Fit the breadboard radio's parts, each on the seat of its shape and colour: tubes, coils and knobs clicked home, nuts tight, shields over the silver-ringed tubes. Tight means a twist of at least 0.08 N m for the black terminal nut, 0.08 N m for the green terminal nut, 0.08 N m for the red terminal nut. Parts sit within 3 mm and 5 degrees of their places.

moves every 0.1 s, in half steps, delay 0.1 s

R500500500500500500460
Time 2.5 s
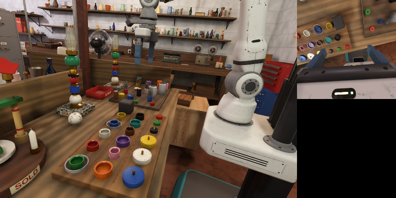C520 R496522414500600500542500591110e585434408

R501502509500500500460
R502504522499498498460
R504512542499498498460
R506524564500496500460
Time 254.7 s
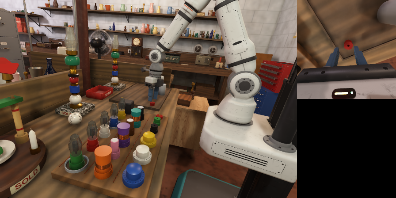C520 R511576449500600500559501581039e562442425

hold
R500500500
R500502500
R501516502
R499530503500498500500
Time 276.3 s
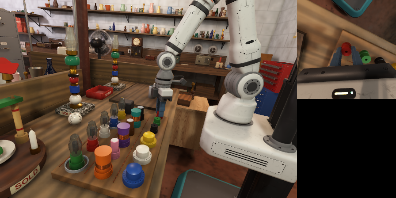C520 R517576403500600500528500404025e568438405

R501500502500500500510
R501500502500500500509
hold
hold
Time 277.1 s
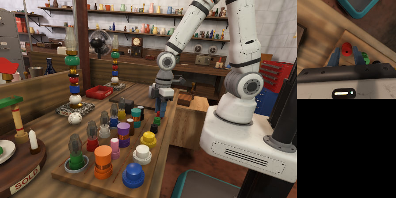C520 R517576404500600500557500418034e568438405

R500500500500388500500
R500500500500386500500
R500500500500386500500
R500500500500386500500
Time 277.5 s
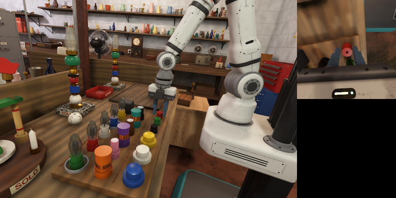C520 R517576404500600500597500476034e568438405

R500498500499386498500
R500498500499386498500
R500500500500388500500
R500500500498388501500
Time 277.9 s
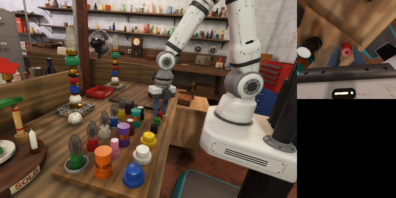C520 R517576404500600500583500555034e568439405

R500500500500386500500
R500500500500386500500
R502500499500386500500
R500500500500386500500
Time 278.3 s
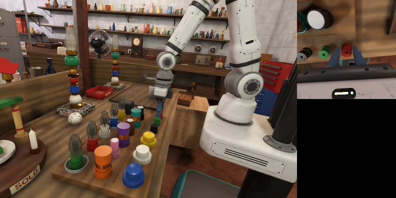C520 R517576403500600500516500599034e568439405

R500500500500386500500
R500500500500388500500
R500500500500388500500
R500498500500386500500
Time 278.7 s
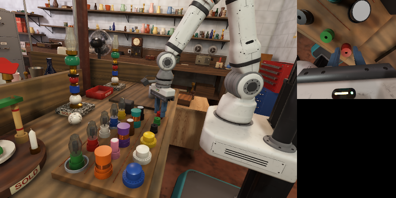C520 R517576403500600500438499579034e568438405

R500498500499386498500
R500500500499386498500
R500500500498386501500
R500500500498388501500
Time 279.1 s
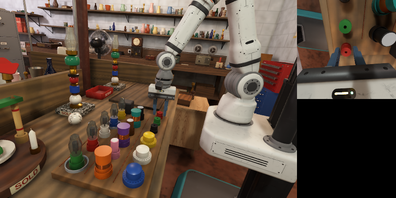C520 R517576403500600500400500507034e567439405

R501500502500388500500
R500500500500386500500
R500500500498386501500
R500498500498386501500
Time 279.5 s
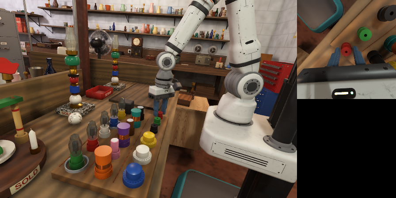C520 R517576403500600500434500425034e567439405

R500500500500394500500
R500500500500432500500
R500500500500474500500
hold
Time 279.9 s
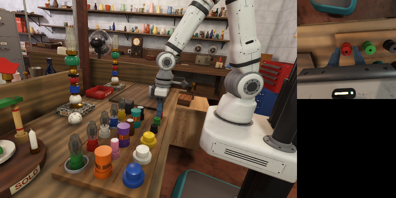C520 R517576404500600500479500402034e567439405

R502500499500500500466
hold
R500500500
hold
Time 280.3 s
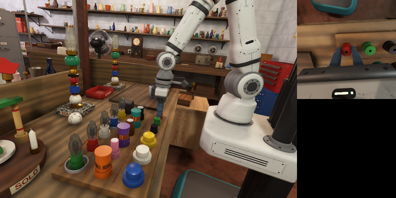C520 R517576403500600500480500402026e567439405

R500498500500508500500
R500500500500546500500
R500500500500586500500
R500500500500606500500
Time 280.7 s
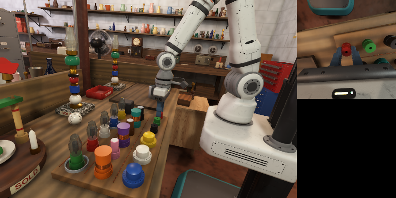C520 R517576403500600500459500409025e567439405

R500500500500610500500
R500500500500610500500
R500500500502610499500
R497500499502612499500
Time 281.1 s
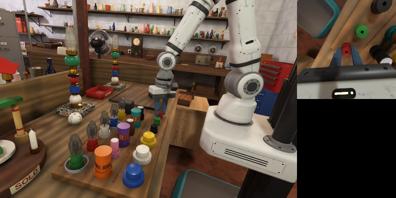C520 R517576404500600499406500466025e568438405

R497500499502612499500
R497500499502610499500
R497500499502610499500
R497500499500612500500
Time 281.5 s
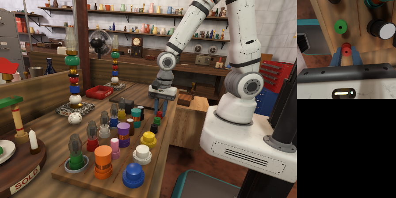C520 R517576404500600500410500545025e568438405

R497500499500612500500
R497500499500610500500
R497500499500610500500
R497500499500612500500
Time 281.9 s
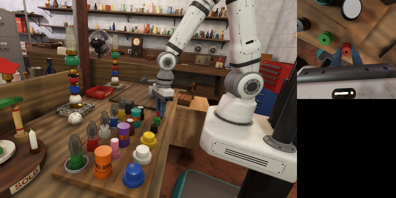C520 R517576403500600500470500596025e568438405

R497500499500612500500
R498500501500610500500
R497500502500610500500
R497500502502612499500
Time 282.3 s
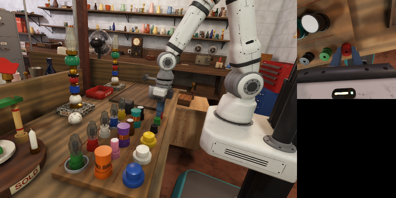C520 R517576403500600500549500587025e568438405

R497500502502612499500
R497500502502610499500
R498500501502610499500
R498500501502612499500
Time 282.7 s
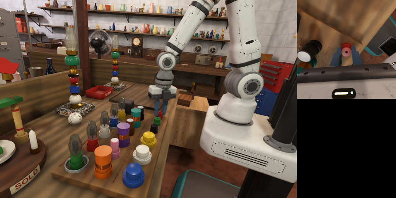C520 R517576403500600500597500525025e567439405

R498500501500606500500
R498500501500570500500
R498498501500528500500
hold
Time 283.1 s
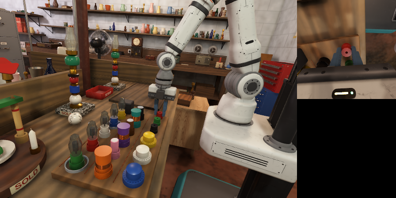C520 R517576404500600500595500468025e567439405

hold
R497498499500504500511
hold
hold
R500500500
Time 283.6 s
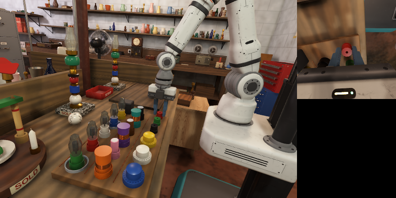C520 R517576403500600500594500466034e567439405

R500498500
R500484500
R501470502500498500525
R500470516501492502500
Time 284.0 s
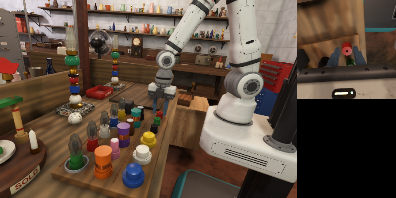C520 R517574404500600500594500466041e568438405

R497478534500484500500
R495480557500474500500
R494478571500468500500
R496478579500464500500
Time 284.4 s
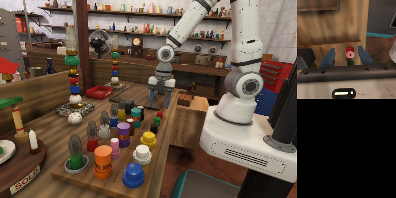C520 R516569412500600500598500480061e573437408

R494478583500464500500
R493478586500462500500
R493480586500462500500
R493480586502462499500
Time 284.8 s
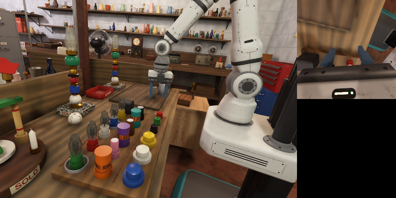C520 R515564430500600499600500506061e576436413

R493482586503462501500
R495484585501462502500
R496484586500464500500
R494488587502464499500
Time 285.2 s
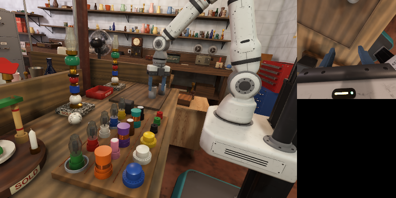C520 R514560449500600499594501533061e575437419

R493490589502462499500
R492494587500462500500
R493498586500462500500
R495504580501466502500
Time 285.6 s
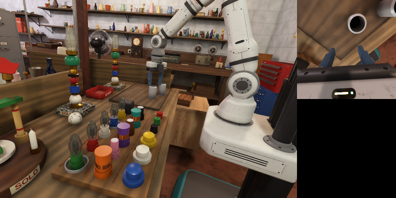C520 R512558467500600499582500557061e572439426

R496508570503470501500
R496508551502478499500
R496508533500486500500
R499504517501492502500
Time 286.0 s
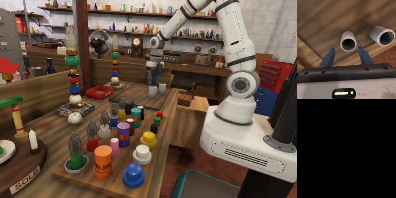C520 R512560481501600500569500572061e568442434

hold
hold
R501500497
R502502499
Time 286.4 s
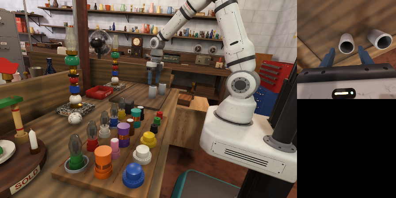C520 R511560482500600500567500574061e568443435

R500516500
R499532503
R498548501
R500556500
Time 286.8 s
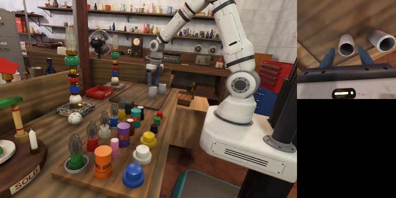C520 R511565482500600500567500574061e566444437

R500548500
R500534500
R500516500
hold
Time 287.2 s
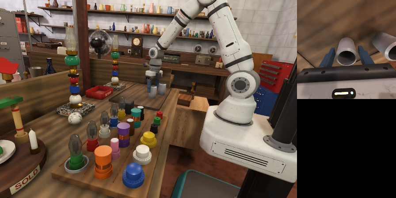C520 R511574482500600500567500574061e561448441

hold
R500498500500500500494
hold
hold
R502500499500500500494
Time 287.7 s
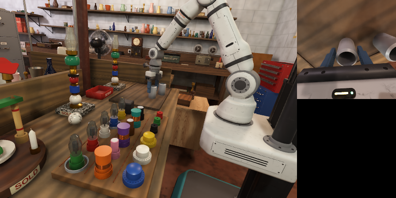C520 R511574482500600500567500574055e561448441

hold
R500498500500500500494
hold
R500500500500500500494
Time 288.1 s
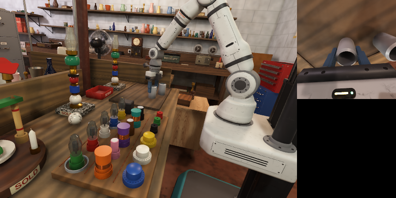C520 R511574482500600500567500574048e561448441

hold
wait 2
R500478500
R498456497
R492434479500496500500
